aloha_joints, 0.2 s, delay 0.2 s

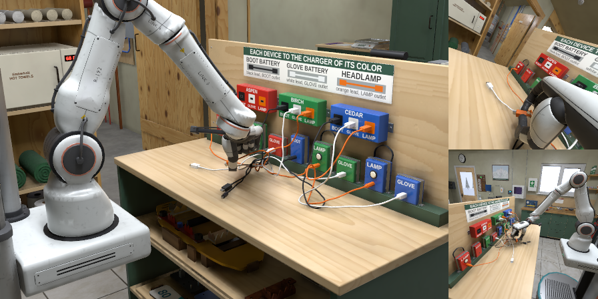R joints 10 16 128 -73 -54 63, 587 110 52, 19 29 -94, 66 67 35, 0, tips 24 52 154, 26 79 157, 9 64 89, -15 61 80, -31 59 73. Torso joints 517. Base. Camera -312 -1111 570, 55 78 -30, 81 -58 -2
[0.168, 0.276, 2.231, -1.276, -0.936, 1.102, 0.00, 0.024, 0.052, 0.154, 0.026, 0.079, 0.157, 0.009, 0.064, 0.089, -0.015, 0.061, 0.080, -0.031, 0.059, 0.073, 0.517, 0.000, 0.000, 0.000]

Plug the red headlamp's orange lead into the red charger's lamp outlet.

[0.094, 0.172, 2.339, -1.057, -0.719, 1.086, 0.00, 0.028, 0.075, 0.142, 0.031, 0.056, 0.142, 0.009, 0.063, 0.090, -0.015, 0.061, 0.080, -0.031, 0.059, 0.072, 0.517, 0.000, 0.000, 0.000]
